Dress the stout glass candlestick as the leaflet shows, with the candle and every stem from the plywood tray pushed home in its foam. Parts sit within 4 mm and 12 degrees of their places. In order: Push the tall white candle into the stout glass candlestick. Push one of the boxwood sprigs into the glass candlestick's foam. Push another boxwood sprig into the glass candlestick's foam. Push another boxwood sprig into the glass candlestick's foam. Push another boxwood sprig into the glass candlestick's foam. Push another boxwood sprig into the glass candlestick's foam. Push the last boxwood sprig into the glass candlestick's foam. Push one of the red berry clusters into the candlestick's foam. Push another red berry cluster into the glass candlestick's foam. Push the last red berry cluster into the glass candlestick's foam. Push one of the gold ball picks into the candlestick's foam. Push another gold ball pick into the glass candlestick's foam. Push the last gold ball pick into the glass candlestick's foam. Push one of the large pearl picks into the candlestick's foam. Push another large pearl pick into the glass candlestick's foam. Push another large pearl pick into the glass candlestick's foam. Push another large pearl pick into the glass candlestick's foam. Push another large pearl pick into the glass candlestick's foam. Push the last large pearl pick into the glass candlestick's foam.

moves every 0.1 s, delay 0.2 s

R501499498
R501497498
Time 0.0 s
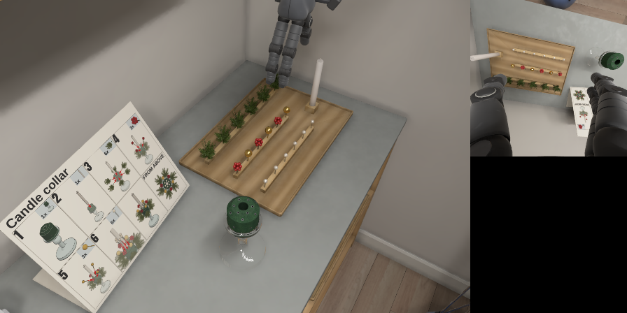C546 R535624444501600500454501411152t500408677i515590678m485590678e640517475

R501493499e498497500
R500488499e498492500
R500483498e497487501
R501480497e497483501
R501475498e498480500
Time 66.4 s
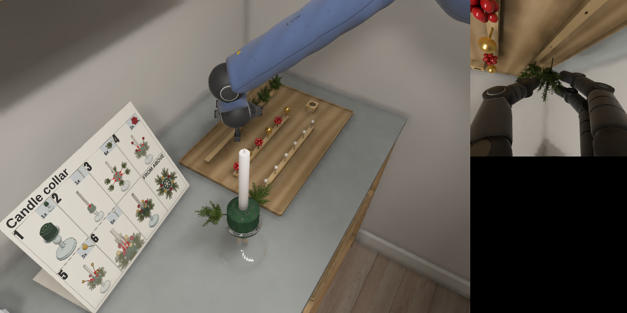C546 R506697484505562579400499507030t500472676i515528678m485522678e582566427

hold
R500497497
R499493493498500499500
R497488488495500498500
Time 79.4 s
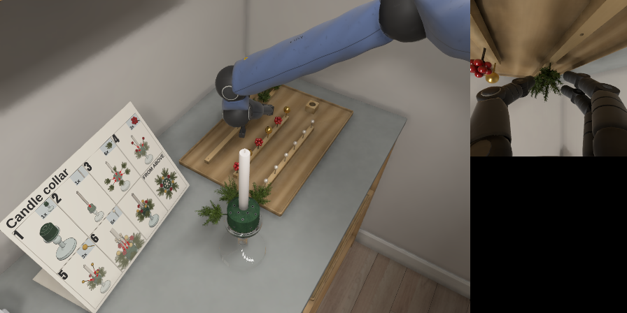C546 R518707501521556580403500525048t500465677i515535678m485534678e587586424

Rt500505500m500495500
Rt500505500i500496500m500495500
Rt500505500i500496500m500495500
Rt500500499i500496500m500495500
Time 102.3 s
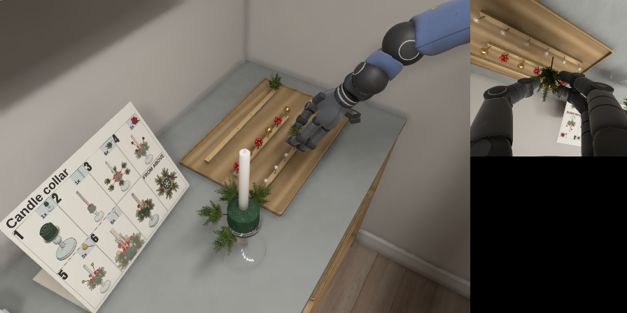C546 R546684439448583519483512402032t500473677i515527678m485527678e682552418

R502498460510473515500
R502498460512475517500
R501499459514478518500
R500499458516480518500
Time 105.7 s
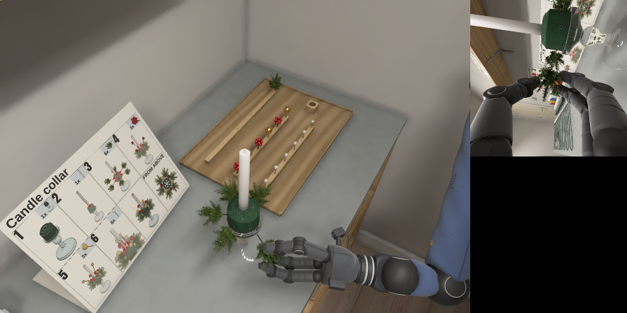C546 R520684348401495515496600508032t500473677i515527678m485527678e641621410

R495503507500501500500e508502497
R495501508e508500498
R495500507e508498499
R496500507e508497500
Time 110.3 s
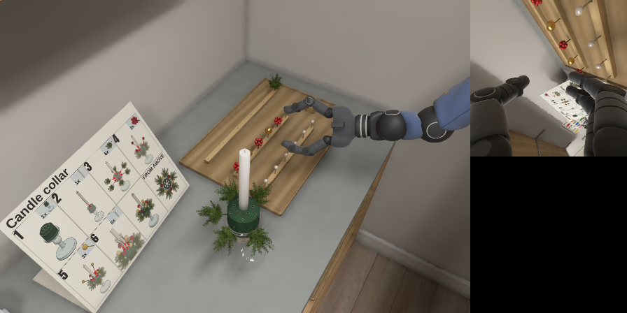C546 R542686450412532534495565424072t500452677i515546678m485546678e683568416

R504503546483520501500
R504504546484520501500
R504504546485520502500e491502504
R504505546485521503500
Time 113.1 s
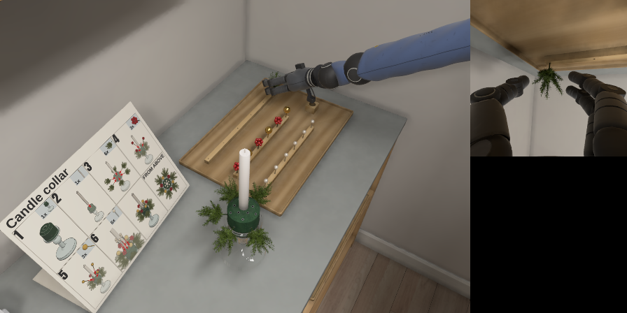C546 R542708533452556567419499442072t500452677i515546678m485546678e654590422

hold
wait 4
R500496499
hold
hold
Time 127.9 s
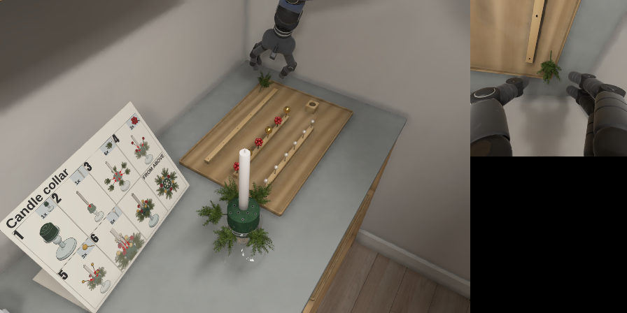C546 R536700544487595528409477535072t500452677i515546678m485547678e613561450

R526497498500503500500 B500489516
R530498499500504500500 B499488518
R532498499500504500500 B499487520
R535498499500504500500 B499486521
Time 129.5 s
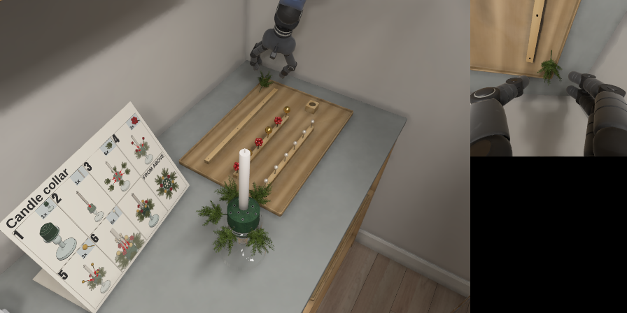C546 R536700544488595528409478535072t500452677i515546678m485547678e626556473

R519498499500502500500 B500493512
R515497499500502500500 B500494509
R510498498 B499496506
R506498499 B499498503
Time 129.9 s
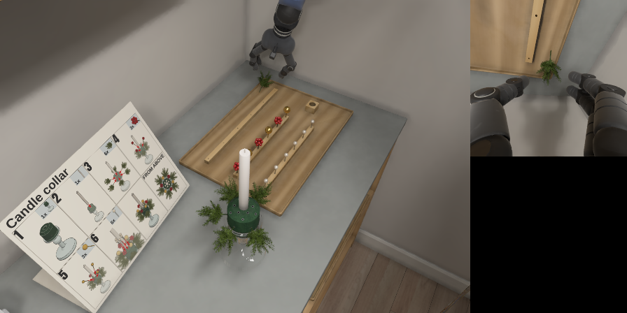C546 R535700544487595528409478535072t500452677i515546678m485547678e627555476

hold
hold
hold
R500499500498502499500
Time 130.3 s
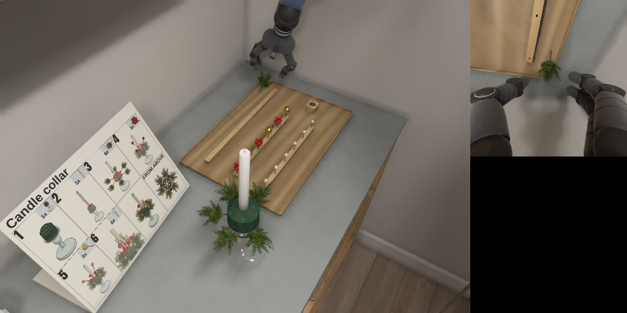C546 R536700544487595528409478535072t500452677i515546678m485547678e628555478

R499500502495504497500
R496502504490506493500
R494503506486509491500
R493503506486510490500
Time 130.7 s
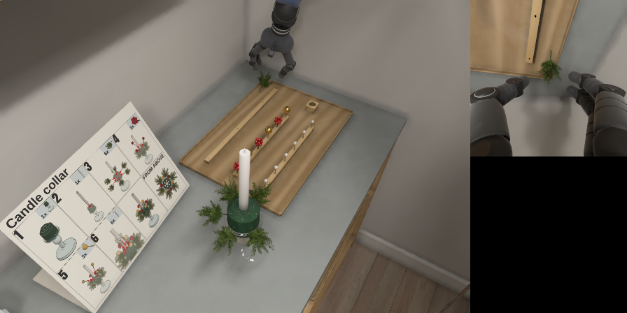C546 R536701545491597523410482539072t500452677i515546678m485547678e624555477

R496502505487509491500
R497501503489508492500
R499500502491506494500
R498499500495503496500
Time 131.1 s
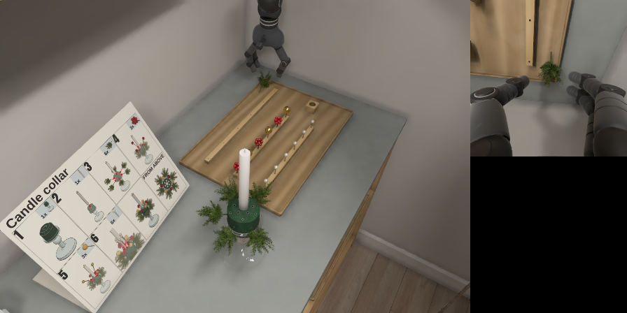C546 R533703547505600503415503553072t500452677i515546678m485547678e600560474

R500498498498502498500
hold
hold
hold
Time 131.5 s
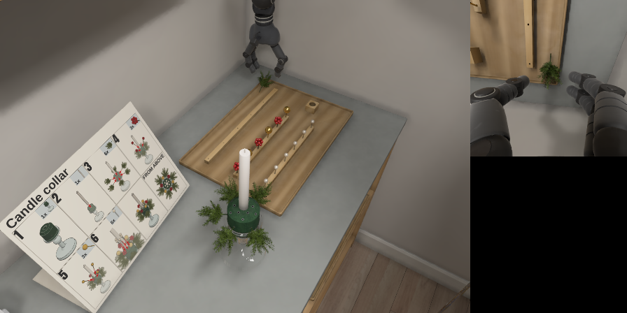C546 R532703548509599495418510557072t500452677i515546678m485547678e584567470

R501501497501500499500
R501503497502500498500
R501507496502501498500
R501511495502501498500
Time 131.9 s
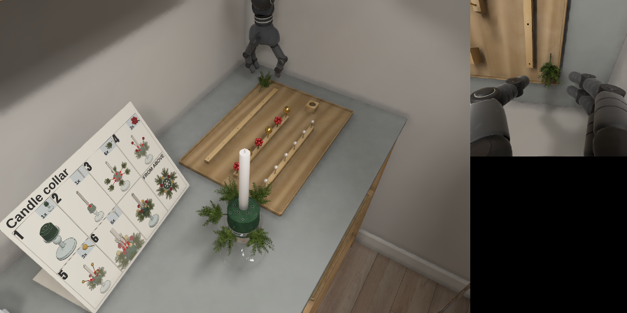C546 R532704548510599496418511557072t500452677i515546678m485547678e583567469

R502513495502501499500
R503512497502501499500
R505510497
R503508497
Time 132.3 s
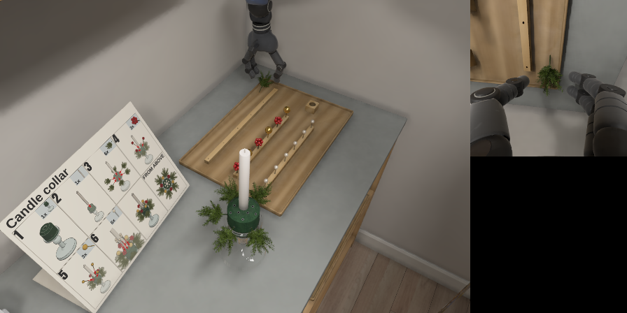C546 R532709547513599499419511558072t500452677i515546678m485547678e581571468

R502503497
R501501497
hold
hold
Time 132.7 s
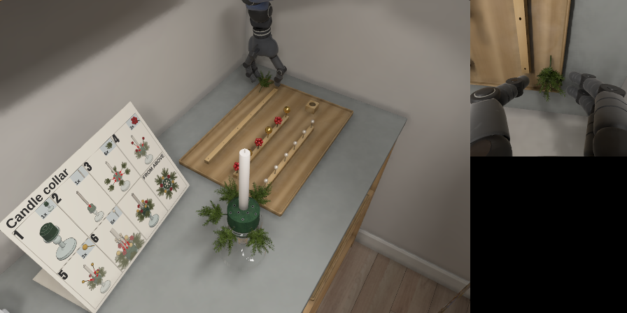C546 R533713547513599499420511558072t500452677i515546678m485547678e580574467

hold
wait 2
R503497496
hold
hold
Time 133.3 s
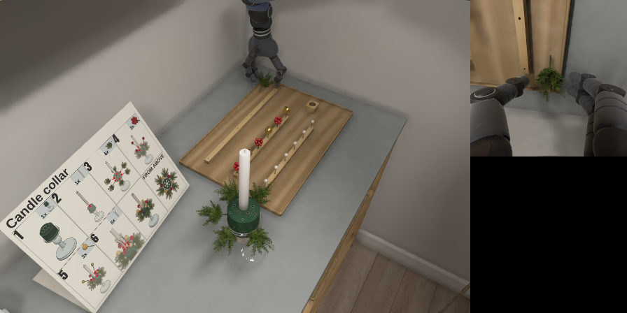C546 R533713547513599499420511558072t500452677i515546678m485547678e579574467

hold
Rt500505500i500495500m500495500
hold
Rt500505500i500495500m500495500
Rt500505500i500495500m500495500
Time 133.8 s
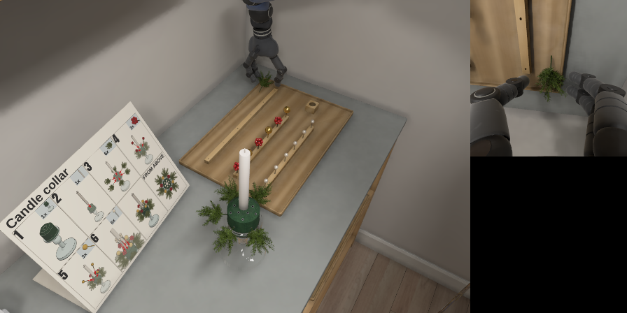C546 R533713547513599499420511558071t500452677i515546678m485546678e580574467

Rt500505500i500495500m500495500
Rt500505500i500495500m500495500
Rt500505500i500495500m500494500
Rt500505500i500495500m500494500
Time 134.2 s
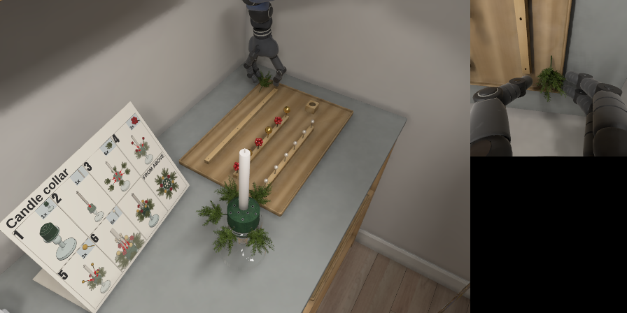C546 R533713547513599499420511558059t500459677i515540678m485540678e580574467

Rt500505500i500495500m500494500
Rt500505500i500495500m500494500
Rt500505500i500495500m500494500
Rt500505500i500495500m500494500
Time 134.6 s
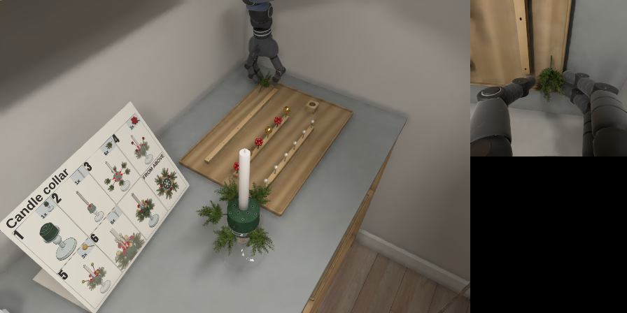C546 R533713547513599499420511558047t500465677i515534678m485534678e580574467

Rt500505500i500495500m500494500
Rt500501500i500499500m500494500
Rm500494500
Rm500494499
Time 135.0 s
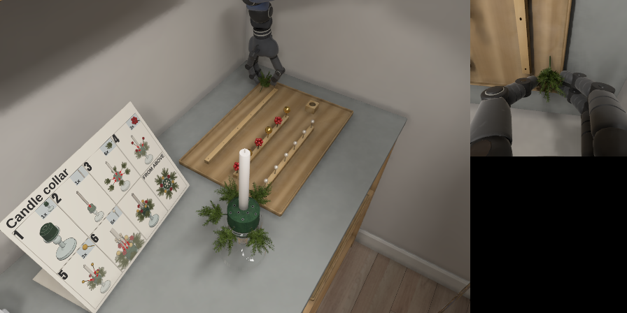C546 R533713547513599499420511558037t500469677i515530678m485527679e580574467

Rm500493499
Rm500493499
hold
Rm500495500
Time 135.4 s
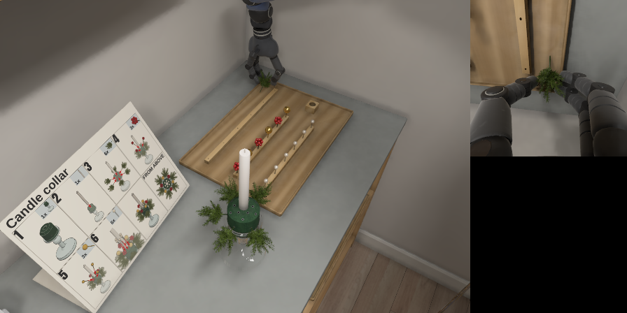C546 R533713547513599499420511558035t500468677i515530678m485522678e580574467

Rt500502500i500499500m500499500
Rt500505499i500496499m500498499
Rt500508498i500494499m500496498
hold
Rt500506498i500496499
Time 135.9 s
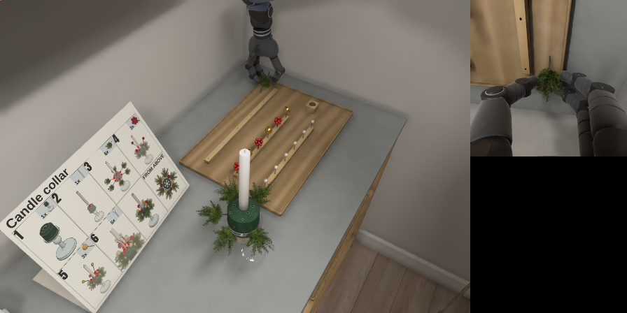C546 R533713547513599499420511558033t500469677i515530678m485519679e580574467

hold
hold
hold
R502497498
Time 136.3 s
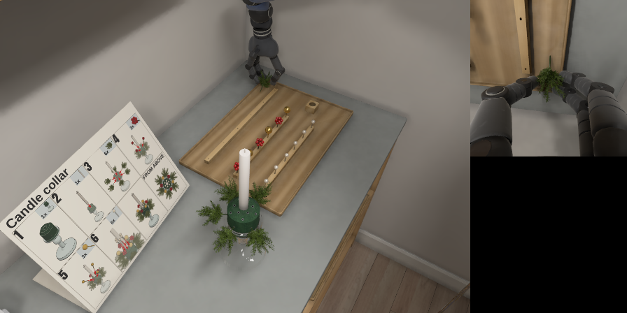C546 R533713547513599499420511558031t500470677i515529678m485518678e580574467

R502495498
R501493497
R501490497
R502487497
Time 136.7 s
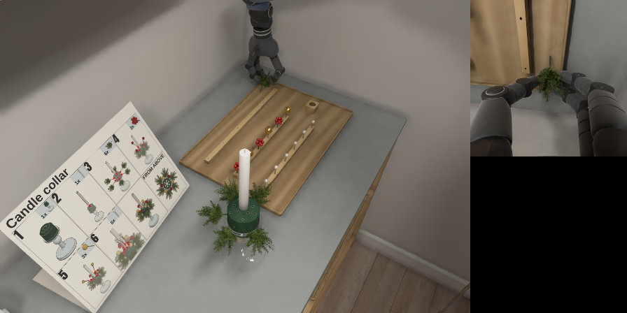C546 R533712547513599499420511558031t500470677i515529678m485518678e580573467

R503484498
R503483498
R502483498e493496498
R501486498
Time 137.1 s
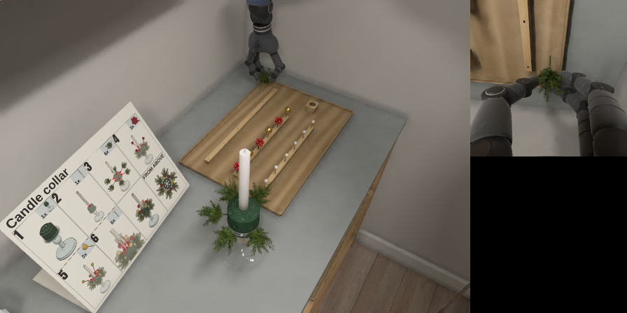C546 R533708547513599499420511558031t500470677i515529678m485518678e583570469

R501490498
hold
hold
R502498498
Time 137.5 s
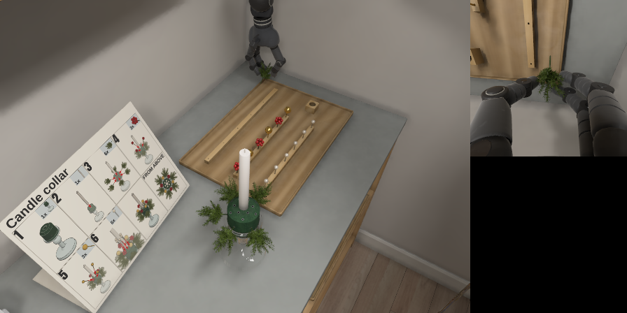C546 R533703547513599499420511558031t500470677i515529678m485518678e585565470

hold
R502496497
R502492492500498501500
R503487486499496501500
R505484478497490503500
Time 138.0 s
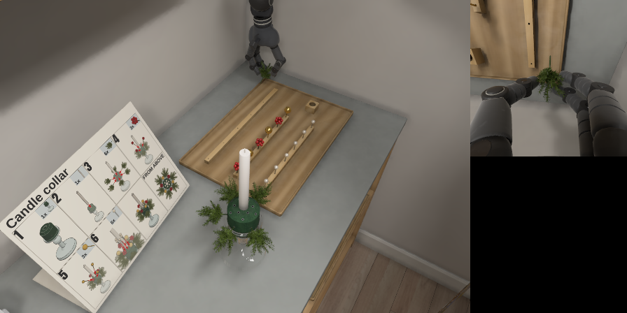C546 R533703547513599499420511558031t500470677i515529678m485518678e585565470

R505484470495483505500
R507485462493476507500
R507485457492471508500i500495499
R508487457491467510500t500506499i500494499m500496499
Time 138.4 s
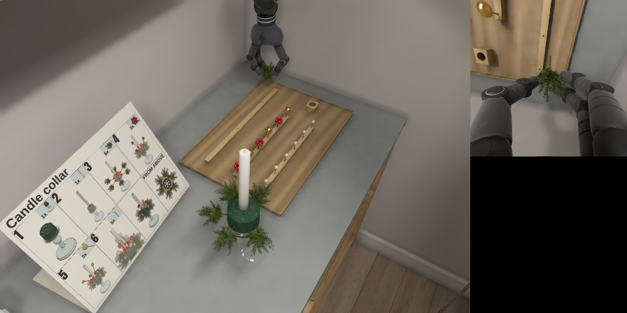C546 R534698539509600497411509545031t500470677i515529678m485518678e598557474

R507489458490465512500
R506491461490464513500
R506492462490464514500
R506492463490464515500
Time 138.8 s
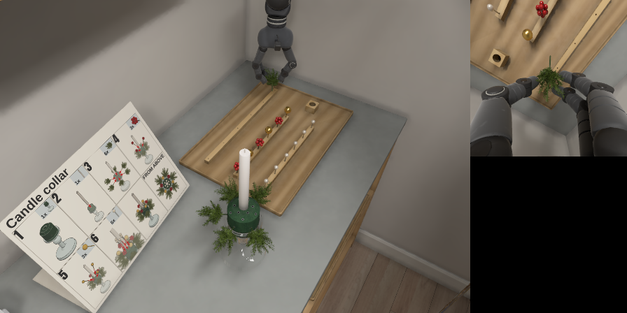C546 R536693521499599488400499500030t500470677i515528678m485517678e618552477

R506493464490464516500t500506498i500494498m500496499
R506493466491464517500
R505494466491465518500
R506495467491466519500
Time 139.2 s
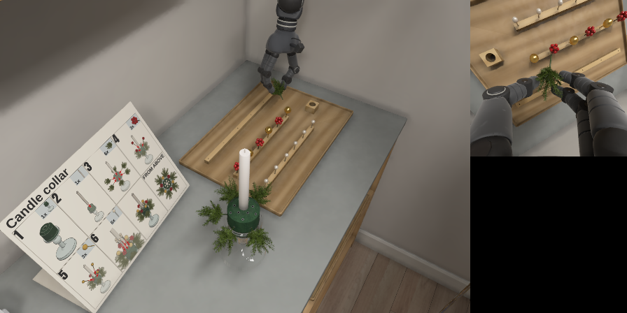C546 R538691505489595471416475451028t500472677i515528678m485516677e629551478

R506496467491466520500
R505496468491467522500e494502500
R504496468491469523500e491501500
R504495468492470523500
